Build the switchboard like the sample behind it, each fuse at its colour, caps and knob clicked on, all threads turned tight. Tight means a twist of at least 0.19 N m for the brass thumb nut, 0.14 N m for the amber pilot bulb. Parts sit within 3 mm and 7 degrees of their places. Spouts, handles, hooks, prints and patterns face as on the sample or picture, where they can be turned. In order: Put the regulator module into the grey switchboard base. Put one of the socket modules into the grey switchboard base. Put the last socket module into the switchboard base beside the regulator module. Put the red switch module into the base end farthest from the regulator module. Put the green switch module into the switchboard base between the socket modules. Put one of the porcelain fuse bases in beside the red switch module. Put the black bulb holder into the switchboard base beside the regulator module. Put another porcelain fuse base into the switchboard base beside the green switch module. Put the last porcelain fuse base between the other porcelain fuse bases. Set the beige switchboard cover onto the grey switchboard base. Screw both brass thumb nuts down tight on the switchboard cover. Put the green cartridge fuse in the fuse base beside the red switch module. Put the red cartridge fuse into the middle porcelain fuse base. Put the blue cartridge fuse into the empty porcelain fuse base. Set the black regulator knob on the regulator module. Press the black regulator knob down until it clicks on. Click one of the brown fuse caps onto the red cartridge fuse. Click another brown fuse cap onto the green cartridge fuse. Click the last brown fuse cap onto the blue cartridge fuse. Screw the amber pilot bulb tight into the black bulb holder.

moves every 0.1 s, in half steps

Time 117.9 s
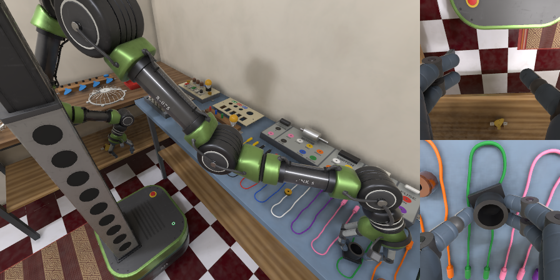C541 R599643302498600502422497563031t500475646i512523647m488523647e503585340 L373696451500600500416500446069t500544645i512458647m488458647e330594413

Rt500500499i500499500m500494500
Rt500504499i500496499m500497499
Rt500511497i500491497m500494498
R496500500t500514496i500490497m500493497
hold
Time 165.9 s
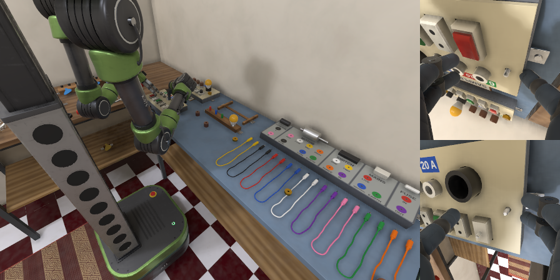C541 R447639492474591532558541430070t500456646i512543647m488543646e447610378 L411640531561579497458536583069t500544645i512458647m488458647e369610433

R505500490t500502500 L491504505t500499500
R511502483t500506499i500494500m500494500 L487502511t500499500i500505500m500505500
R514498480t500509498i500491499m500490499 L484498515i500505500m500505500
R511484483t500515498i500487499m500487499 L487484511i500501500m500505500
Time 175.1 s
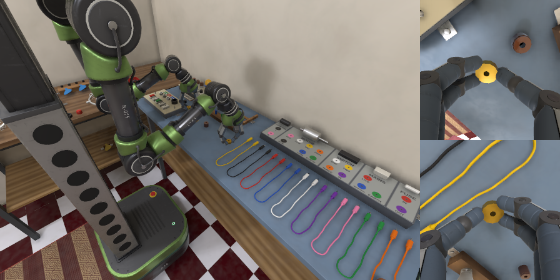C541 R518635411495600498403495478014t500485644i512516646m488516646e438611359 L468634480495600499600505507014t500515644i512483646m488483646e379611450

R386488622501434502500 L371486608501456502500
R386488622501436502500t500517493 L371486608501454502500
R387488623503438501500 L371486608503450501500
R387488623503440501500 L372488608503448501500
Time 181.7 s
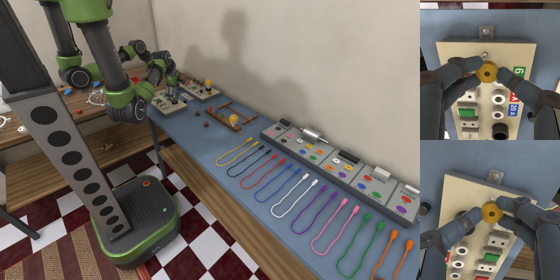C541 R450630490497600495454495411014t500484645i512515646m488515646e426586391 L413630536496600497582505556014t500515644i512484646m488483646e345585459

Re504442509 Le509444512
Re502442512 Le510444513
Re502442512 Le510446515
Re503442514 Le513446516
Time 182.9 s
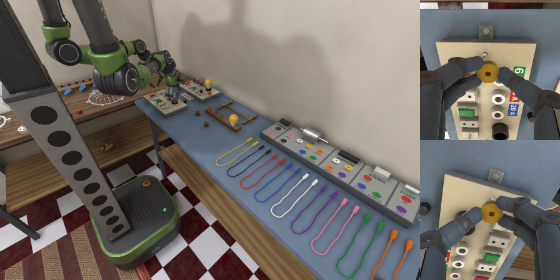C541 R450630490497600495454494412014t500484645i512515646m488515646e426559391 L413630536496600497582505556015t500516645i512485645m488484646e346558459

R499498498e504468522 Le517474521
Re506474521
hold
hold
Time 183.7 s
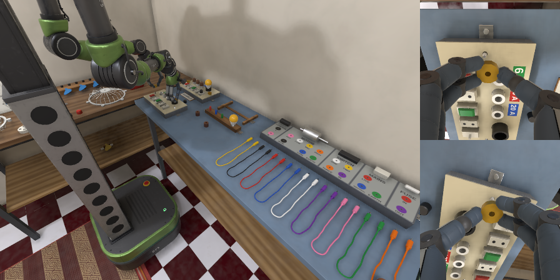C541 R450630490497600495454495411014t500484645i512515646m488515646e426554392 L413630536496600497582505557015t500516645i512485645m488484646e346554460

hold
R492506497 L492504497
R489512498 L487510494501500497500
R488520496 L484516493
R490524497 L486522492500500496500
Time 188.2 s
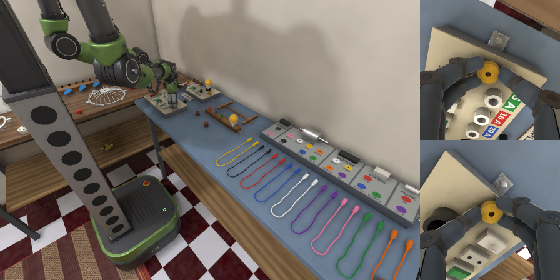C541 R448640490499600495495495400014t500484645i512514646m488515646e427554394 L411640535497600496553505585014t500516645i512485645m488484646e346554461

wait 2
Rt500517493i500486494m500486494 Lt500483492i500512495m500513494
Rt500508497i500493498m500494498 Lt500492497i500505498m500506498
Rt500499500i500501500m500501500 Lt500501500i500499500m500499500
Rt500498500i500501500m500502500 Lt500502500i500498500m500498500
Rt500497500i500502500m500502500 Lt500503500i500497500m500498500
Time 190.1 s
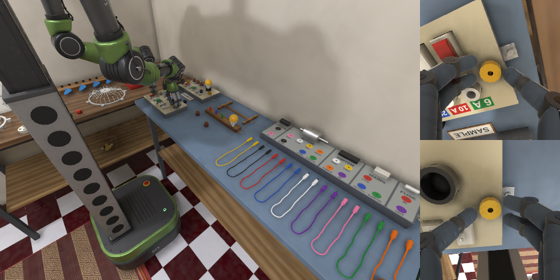C541 R448638489504600497574495433029t500477645i512523646m488522646e430553400 L410638535502600495469505595029t500523645i512478647m488478647e349554466

R499498498501350504500 L499498498503350503500
R499498496501352504500 L497500497503350503500
R498498494499352503500 L497500497501352502500
R495498493499352503500 L496500495499352503500
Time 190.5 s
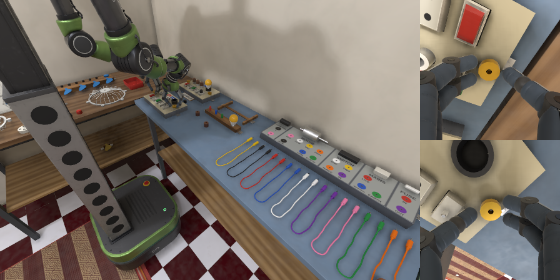C541 R448638489503600501600497506029t500477645i512523646m488522646e434550412 L410638535503600499410503543029t500524645i512478647m488478647e358554473

R498498494498352501500 L496500495498352501500
R498498494498350501500 L498500494498352501500
R498498494498350501500 L498498494498352501500
R498498494498352501500 L499498496498352501500
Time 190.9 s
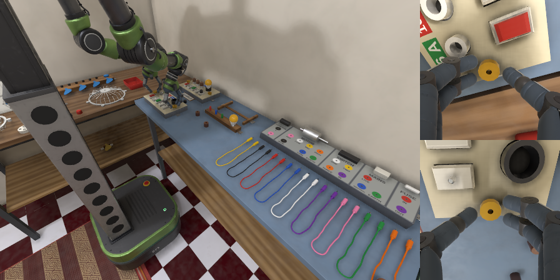C541 R448638489502600503565497576029t500477645i512523646m488522646e435546423 L410638534503600502406504466029t500524645i512478647m488478647e364553480

R500498494497352499500 L498498494498352501500
R500498494499352498500 L499500496498352501500
R500498494499352498500 L498500494498352501500
R500500496500352500500 L500500496498352501500
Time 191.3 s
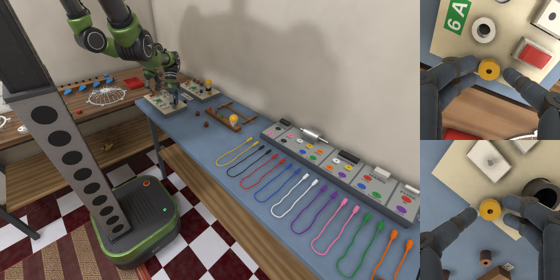C541 R448638489500600503491497600029t500477645i512523646m488522646e431545425 L410638534501600503459504409029t500524645i512478647m488478647e364553482

R500500496499352498500 L500500496497352499500
R500500496499350498500 L500500496499350498500
R501500497499350498500 L500500496499350498500
R501498497499350498500 L500498496499350498500
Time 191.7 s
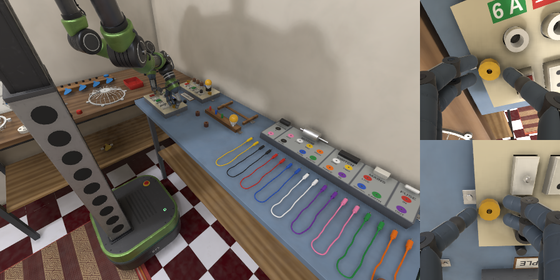C541 R448638489497600502422496563029t500477645i512523646m488522646e427549417 L411638535499600503537503407029t500524645i512478647m488478647e359554477

R501498497499352498500 L500498496499352498500
R501498497502352499500 L501498497500352500500
R501502497503352501500 L501502497501352502500
R501506497501352502500 L501506497501352502500
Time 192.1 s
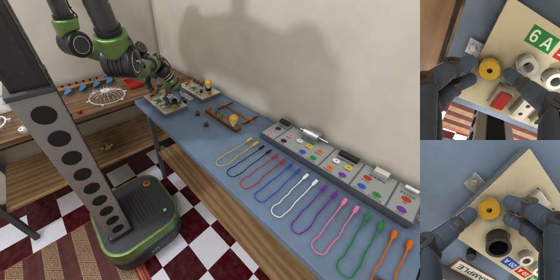C541 R448638490496600499401496488029t500477645i512523646m488522646e426552405 L411638535496600501592504462029t500524645i512478647m488478647e353554468

R499508498501360502500 L499508498501360502500
R500510500502376499500 L500510500502376499500
R500508500502406499500 L503508501502406499500
R500506500504442499500 L503506501502442499500
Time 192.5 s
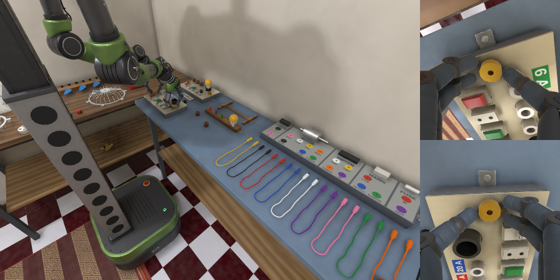C541 R448639490496600496432494427029t500477645i512523646m488522646e426554397 L411639535495600498595505530029t500524645i512478647m488478647e348554461

hold
hold
hold
hold
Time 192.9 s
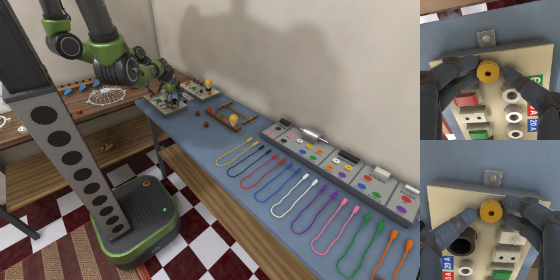C541 R448640490497600496441495419029t500477645i512523646m488522646e426554395 L411640535495600498591505541029t500524645i512478647m488478647e348554461

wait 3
R497500497498500501500 L497500497
hold
hold
L497502497
hold
hold
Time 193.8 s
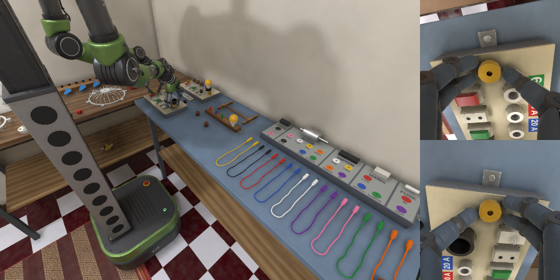C541 R448639490497600496441494419029t500477645i512523646m488522646e426554395 L411640535495600498591505541029t500524645i512478647m488478647e348554461

Rt500504500i500496500m500496500 Lt500495500i500505500m500506500
hold
Rt500504500i500496500m500496500 Lt500495500
Rt500501500i500499500m500499500 Lt500494498i500505498m500505498
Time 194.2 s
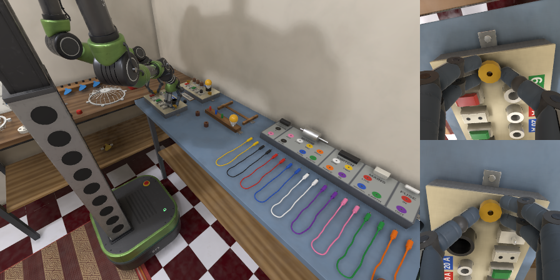C541 R448639490497600496441494419022t500480645i512519646m488518646e426554395 L411640535495600498591505541019t500519646i512482647m488483647e348554461

Rt500509497i500494498m500494498 Lt500487495i500510496m500509496
Rt500518492i500487495m500487495 Lt500499500i500501500m500499500
Rt500524488i500482493m500482493 Li500499501m500499501
Rt500520490i500486494m500486494 Lt500496499i500502500m500502500
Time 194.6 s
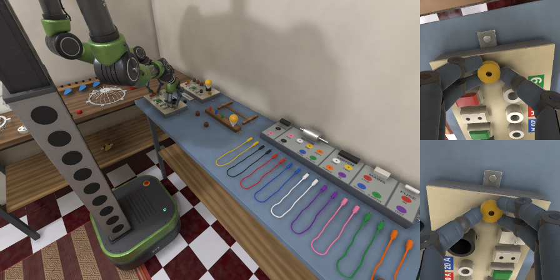C541 R448640490497600495441494419014t500483644i512515645m488515645e426554395 L411640535495600498591505541018t500519646i512483647m488484646e348554461

Rt500520491i500485495m500486495 Lt500490497i500507498m500507498
Lt500490496
R496500495502516499500i500486495 L499500496500516500500t500492497
R498500494502542499500 L499500496500544500500t500494498i500504499m500504499
R498500494500578500500t500519492m500487495 L496500495500578500500t500496499i500503499m500503499
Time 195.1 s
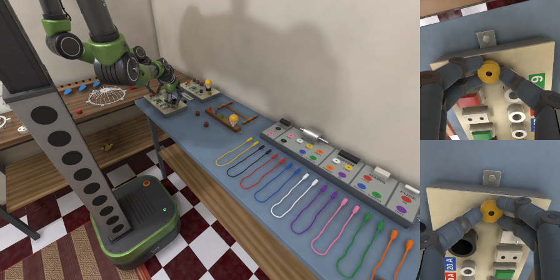C541 R448640490497600496436495424014t500483644i512515645m488514645e426554396 L411640535495600498594505535016t500518645i512484646m488485646e348554461

R498500494500610500500t500518492i500488495m500488495 L496500495501610497500i500502499m500502499
R497500493501632497500t500518493m500489496 L498500494500630496500t500497499m500501500
R497502493500644496500t500517493i500489496 L498500494499642496500i500501500
R497502493500648494500m500490496 L498500494499648496500
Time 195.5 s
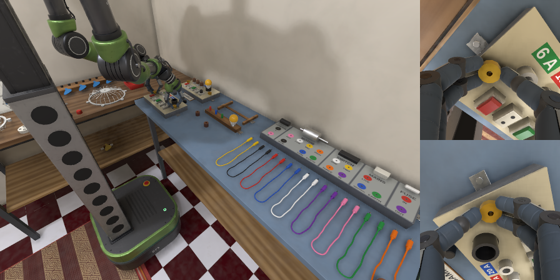C541 R448640490495600499403495475014t500483644i512514645m488514645e426553403 L411640534495600502596505473017t500519645i512484646m488485646e352554466

R497500493498650494500t500517493i500490496 L496500495497648497500t500496499
R495500493499650496500t500516494i500491497 L496500495497650497500
R495500493497650497500m500491497 L496500495496648500500t500497499
R495500491497650499500 L496500495496648500500m500500499
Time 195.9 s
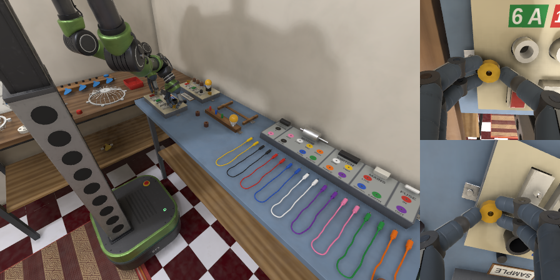C541 R448640489497600503415496552014t500483644i512514645m488514645e427549416 L410640534498600504548504412017t500518645i512483647m488485646e358554476

R495500491496650500500 L497500497496648501500t500498500i500502499m500500499
R493500492498650501500 L497500497498648501500m500499500
R493500492496650501500 L497498497498648501500t500497499i500504499m500502500
R493500492498650501500t500514495i500493498m500492497 L497498497498648501500t500496499i500505499
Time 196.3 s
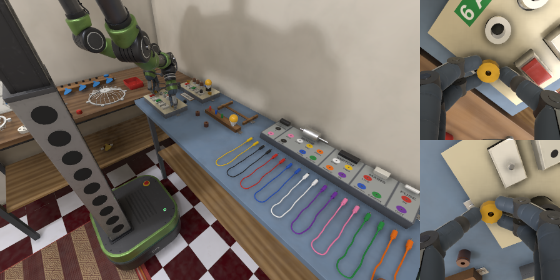C541 R448640489500600504478496597014t500483644i512514645m488514645e430545425 L410640534501600504470504405017t500518646i512482647m488484646e363553482

R493500494497650503500 L497500497498648501500t500497499i500504499m500502500
R492500495499650503500 L497500497499648503500
R492500497499652503500t500513495 L497500497501648502500i500503499
R492500497499652503500t500512495i500493497 L497500497501648502500t500499500m500501500
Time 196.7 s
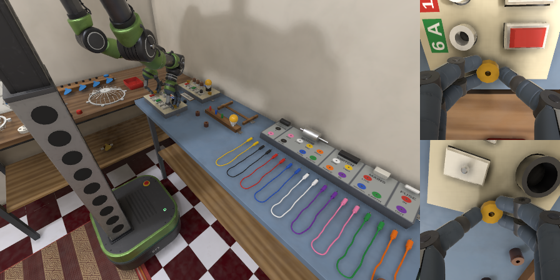C541 R448640489502600503554496584014t500483644i512515645m488516645e435545425 L410640535503600502411503454017t500518645i512482647m488484646e365553481

R495500498499652503500t500511496 L497500497501650502500
R495500498499650503500m500491497 L499500496501650502500i500502499
R496500500501650502500t500512496 L499500496501650502500
R496500500501650502500 L499500498500650500500
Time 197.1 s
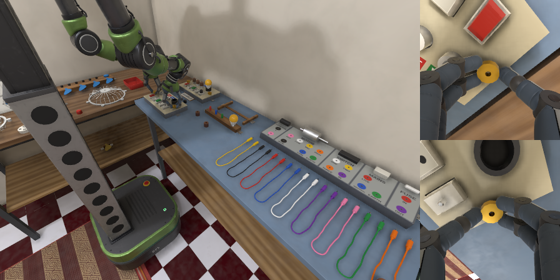C541 R448640489504600500598496519015t500484644i512515645m488516646e435549415 L410640535503600499405503531017t500518646i512483647m488484647e360554475

R497500499501650502500t500512495i500491497m500490496 L499500498500650500500
R497500499503650501500 L499502498502650499500t500499500
R497502499503650501500 L499502496501650497500
R497500499502646499500t500511496i500492498m500491497 L499502496499646498500i500501500
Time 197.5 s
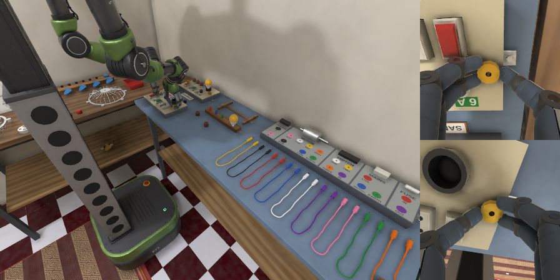C541 R448640490503600497582496442015t500484644i512515645m488515645e431553403 L410640535501600497457503590018t500518646i512483646m488484647e352554468

R499500498500640500500 L499500496499640498500t500499499
R499500498499632498500 L499500498499632496500
R499500498499620498500 L502500499499620496500m500501499
R497502497499600498500 L504500500500600496500
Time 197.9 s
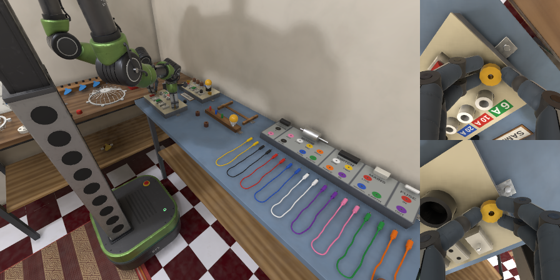C541 R448640490501600494522494403015t500483644i512515646m488515645e427554395 L410640535497600494528506596019t500521646i512484646m488484647e346554462

R497500497502566499500t500510496i500494498m500493498 L504500499500566496500t500494498i500502499m500502499
Lt500492498i500504499m500505499
Rt500509497 Lt500490497i500505498m500506498
Rm500493498 L503500497500504496500i500504499m500507498
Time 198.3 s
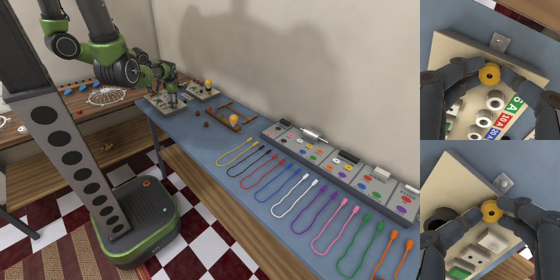C541 R448640490499600495494495400015t500483644i512516646m488515646e427554394 L410640535496600496554506584017t500519645i512486646m488484647e346554461

Rt500508497i500494498 Lt500492497i500502499m500506498
Rm500494498 Lt500494498i500501500m500505499
Ri500495498 Lt500495499m500504499
Rt500505499i500497499m500496499 Lt500497499i500501500m500503499
Rt500501500i500499500m500499500 Lt500499500i500501500m500501500
Rt500499500i500501500m500501500 Lt500501500i500499500m500499500
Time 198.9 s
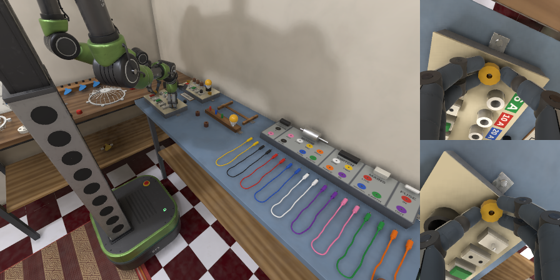C541 R448640490499600495493495400017t500482645i512516646m488516646e427554393 L410640535496600496555505583018t500519646i512485646m488483647e346554461

Rt500498500i500502500m500502500 Lt500502500i500498500m500498500
R497502497t500497500i500503500m500504500 Lt500503500i500496500m500496500
Ri500503500 Lt500503500i500496500m500496500
hold
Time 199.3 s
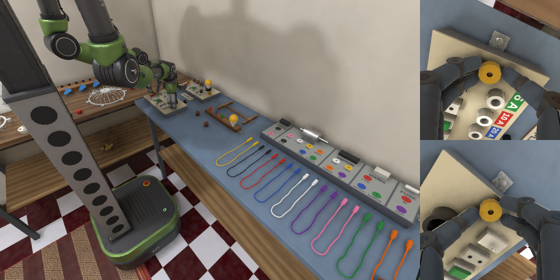C541 R448640490499600495494495400024t500479645i512520646m488520646e426554394 L411640535497600496555505584026t500523646i512481646m488479647e346554461

Rt500499500i500502500m500502500 Li500497500m500498500
Rt500498500i500502500m500502500 Li500497500
hold
R499500496500492500500m500502500 L497498497500490500500
R499496496500466500500t500499500 L497494497500466500500
R497492497500436500500 L497492497500434500500
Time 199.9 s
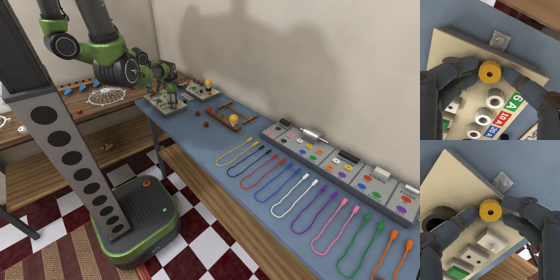C541 R448640490500600495498495400028t500477645i512522646m488522646e427554394 L410640535498600495550505586028t500524646i512478646m488478647e345554461

R497490497500404500500 L497492497502404499500
R497490499503382501500 L497492499503382501500i500499501
R496494500505366502500 L498494501504366500500
R496496500506358504500 L499496503504358500500
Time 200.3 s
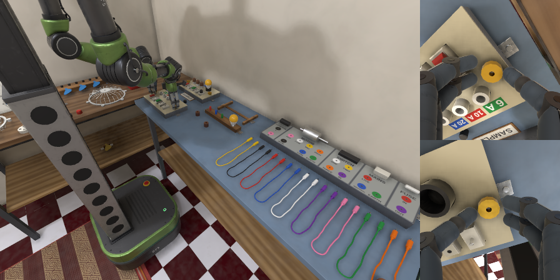C541 R448638489503600495551494414028t500477645i512522646m488523646e428554397 L410638534500600494497506600029t500524646i512477647m488478647e347554464

R496498500506354504500 L498498501505354502500
R497498499503352503500 L497500499505352502500
R497500497501352504500 L497500499503350503500
R499500496501350502500 L497500497501350502500
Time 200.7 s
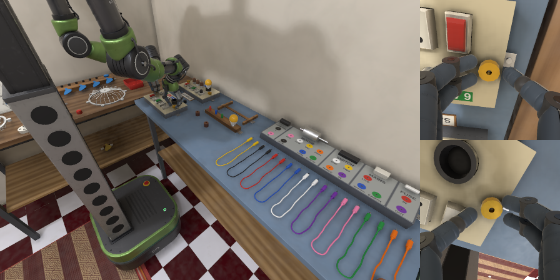C541 R448638489504600500597496476028t500477645i512522646m488523646e433551407 L410638535503600498427503568029t500524646i512477647m488478647e355554471

R496498495499350503500 L497500497499350503500
R498498494498350501500 L498500494498352501500
R497498493498352501500 L498498494498352501500
R497498493498352501500 L498498494498352501500
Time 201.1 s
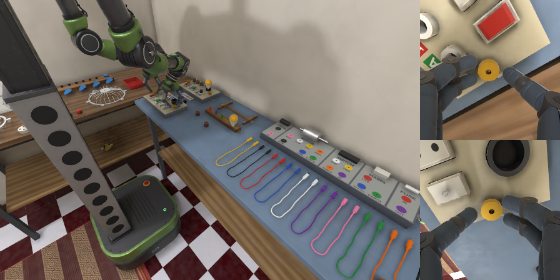C541 R448638489503600502584497554028t500477645i512522646m488523646e435547419 L410638534504600501400504495029t500524646i512477647m488478647e363554478

R498498494498352501500 L498498494498352501500
R498498494497352499500 L498500494498352501500
R500498496497352499500 L499500496498352501500
R500498494499352498500 L499500496498352501500
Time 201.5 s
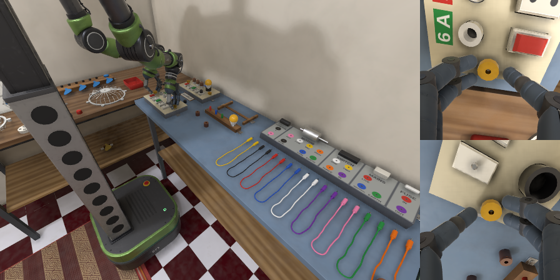C541 R448638489500600503521497598028t500477645i512522646m488523646e433545426 L410638534503600503434504425029t500524646i512477647m488478647e365553482

R500498496500352500500 L499500496498352501500
R500498496500352500500 L500500496498352501500
R500500496499352498500 L500498496497352499500
R501500497499350498500 L500498496497352499500
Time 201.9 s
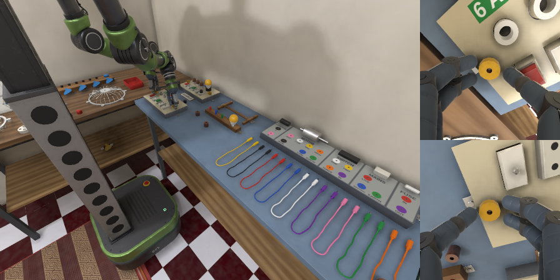C541 R448638489497600503445496583028t500477645i512522646m488523646e428547421 L410638534500600503508503400029t500524646i512477647m488478647e361554480

R501500497499350498500 L500500496499352498500
R501500497499350498500 L501500497499352498500
R500498496501352497500 L501500497500352500500
R500500496502352499500 L501500497500350500500
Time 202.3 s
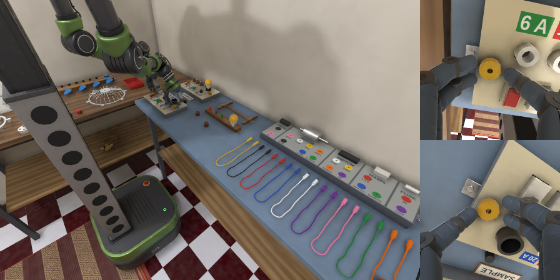C541 R448638489496600500402496518028t500477645i512522646m488523646e426551410 L411638535497600502577503436029t500524646i512477647m488478647e355554472

R500502496501352502500 L501502497501350502500
R499506498501354502500 L499506498501354502500
R500508500501368502500 L499508498503368501500
R501510502503388501500 L500510500503388501500
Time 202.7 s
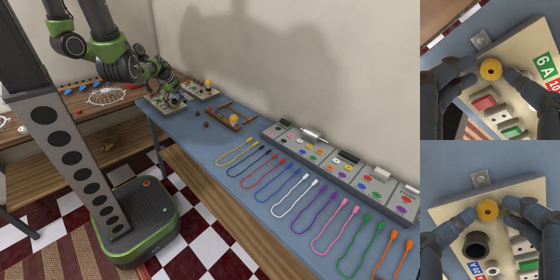C541 R448639489495600496418494443028t500477645i512522646m488523646e426553398 L410639535495600498599505509029t500524646i512477647m488478647e350554463

R503508501504424499500 L502508499502424499500
hold
R500502500
hold
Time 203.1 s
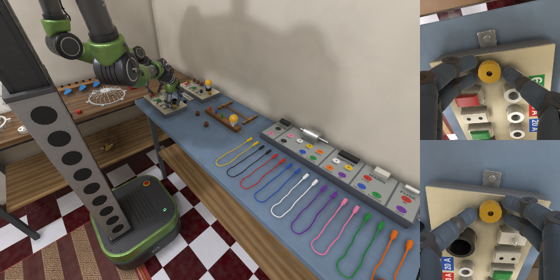C541 R448640490497600496441495420028t500477645i512522646m488523646e426554395 L411640535496600497591505541029t500524646i512477647m488478647e348554461

hold
hold
Rt500503500i500497500m500497500 Lt500495500i500505500m500505500
Rt500504500i500496500m500496500 Lt500495499i500504499m500504499
Rt500504500 Lt500487496i500510497m500510497
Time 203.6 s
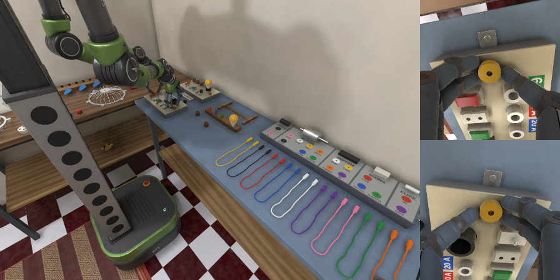C541 R448640490497600496441495419024t500479645i512520646m488521646e426554395 L411640535496600498591505541023t500520646i512480647m488481647e348554461

Rt500501500i500500501m500499500 Lt500495499i500504499m500504499
Rt500506498i500496499m500496499 Lt500488495i500509497m500508497
Rt500515494i500489496m500489496 Lt500483493i500512496m500512496
Rt500523489i500482492m500482493 Lt500485493i500510496m500511496
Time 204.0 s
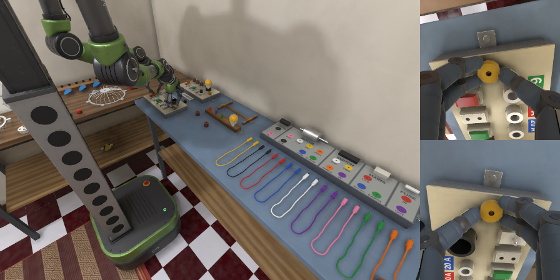C541 R448640490497600496441495419018t500482644i512517646m488517645e426554395 L411640535496600498591505541015t500517644i512484645m488485645e348554461

Rt500522489 Lt500486495i500509497m500510497
R496500495500504500500i500484494 L497500497500504500500t500487495m500509497
R496498495500528500500i500484494 L497500497500528500500
R498498494500558500500m500485494 L496500495500560500500t500488495i500508497m500508497
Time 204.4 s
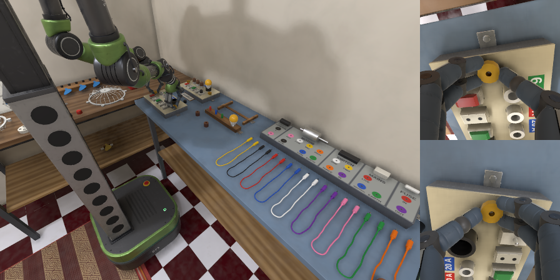C541 R448640490497600496439495421014t500484643i512515645m488515645e426554395 L411640535495600498592505539015t500517644i512485645m488485645e348554461

R497500493500596500500 L496500495502596499500t500488496i500507498
R497500493500622500500 L496500495501622497500t500489496m500507498
R497500493501640497500t500520492i500486495m500486495 L496500495500640496500
R495500493500648496500i500487495m500487495 L496500495499646496500
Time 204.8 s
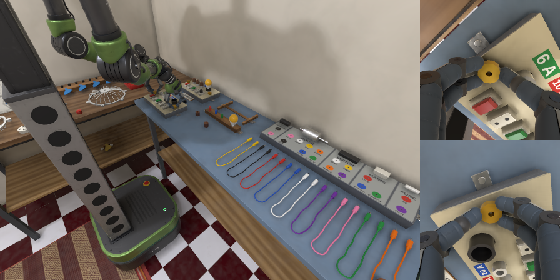C541 R449640489495600499406495466014t500483643i512514645m488515645e426553401 L411640535495600501598505483015t500518645i512485646m488486645e351554465

R495500493499650496500t500519492 L496500495498650494500m500506498
R495500493499650496500t500519492i500488495m500488495 L496500495497650497500t500490496i500506498
R495500493497650497500t500518493i500489496m500489496 L496500495495650498500m500505498
R495498493497650497500t500517493i500490496 L496500495496650500500t500491497
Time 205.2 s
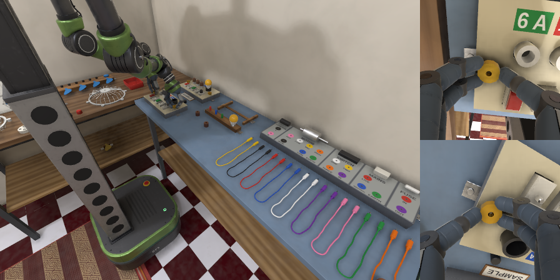C541 R448640489497600503410496544014t500483644i512514645m488515645e427550414 L411640534498600504556504418015t500517644i512484646m488485646e357554475

R493498494496650500500 L496500495496648501500
R493498494496650501500i500491496m500490496 L496500495498648501500t500490497i500507498m500506498
R493498494496650501500 L496500495498648501500t500489496m500507498
R493498494498650501500 L495500498498648501500
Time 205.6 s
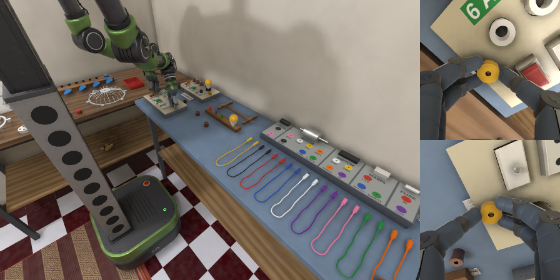C541 R448640489499600504469496595014t500483644i512514645m488515645e430545425 L410640534501600504480504402015t500517644i512484646m488485646e363553482

R493498494498650501500 L495500498499648503500t500491497m500507498
R493498494499650503500 L497500497499648503500
R494498496499650503500m500488495 L497500497499648503500t500492497i500507498m500506498
R495498498499650503500 L497500497499648503500
